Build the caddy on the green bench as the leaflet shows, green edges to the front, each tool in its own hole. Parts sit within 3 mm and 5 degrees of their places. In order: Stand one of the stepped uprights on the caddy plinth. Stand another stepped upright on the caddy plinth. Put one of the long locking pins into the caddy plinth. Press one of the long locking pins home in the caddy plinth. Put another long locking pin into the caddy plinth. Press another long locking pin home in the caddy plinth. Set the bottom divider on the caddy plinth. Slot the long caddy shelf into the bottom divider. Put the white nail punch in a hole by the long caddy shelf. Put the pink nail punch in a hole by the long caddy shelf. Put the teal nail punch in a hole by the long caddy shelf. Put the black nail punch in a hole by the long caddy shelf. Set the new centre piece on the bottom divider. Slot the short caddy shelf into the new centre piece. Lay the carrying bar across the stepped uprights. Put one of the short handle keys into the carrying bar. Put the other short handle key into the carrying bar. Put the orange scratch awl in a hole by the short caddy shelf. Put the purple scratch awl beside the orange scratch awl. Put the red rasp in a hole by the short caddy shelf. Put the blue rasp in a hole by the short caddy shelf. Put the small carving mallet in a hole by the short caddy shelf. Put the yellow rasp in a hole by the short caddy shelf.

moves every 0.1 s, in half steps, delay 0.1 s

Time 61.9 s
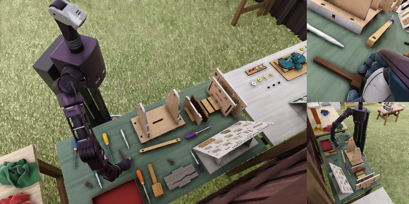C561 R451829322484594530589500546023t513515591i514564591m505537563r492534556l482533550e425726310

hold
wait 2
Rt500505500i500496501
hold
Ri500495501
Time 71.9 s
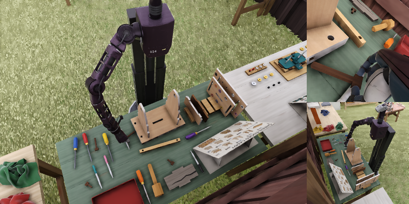C561 R452822358508599513563505422010t512523591i515555593m505538553r491536547l482535543e421718396

hold
hold
R504500504499502502500t504520488
R508500506
R510498507498502499500
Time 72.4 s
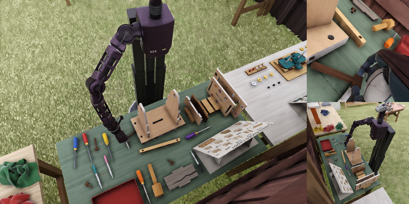C561 R452822358508599512562505422010t513523591i515555593m505538553r491536547l482535543e420719397

R509496504498502499500
R508494502
R508494497
R509492496
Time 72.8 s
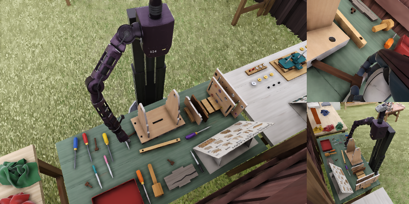C561 R453821358508599512561504421010t513523591i515555593m505538553r491536547l482535543e419719398

R509492496
R506492496
R503496499501504498500
R499500502504508493500
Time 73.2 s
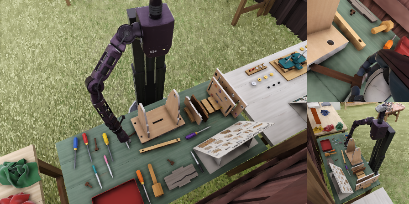C561 R454820357508599512562504421010t512523591i515555593m505538553r491536547l482535543e420718397

R497506505505512489500
R496508507504514488500
R497508510504514488500t506520488
R496508512505514489500
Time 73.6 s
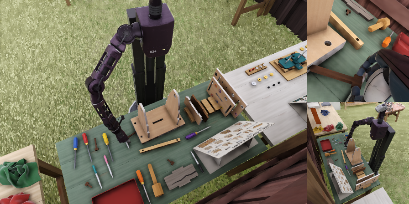C561 R453821358517598514554502416010t511523591i515555593m505538553r491536547l482535543e420719398

R499508511505512489500
R501510512505512489500
R501510512505512489500
R503508513505512489500
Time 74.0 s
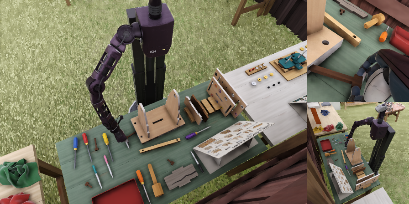C561 R453823360525595516547502412010t512523591i515555593m505538553r491536547l482535543e421722399

R500508509505512489500
R497510510505512489500
R498508508503512490500
R500506509502510492500
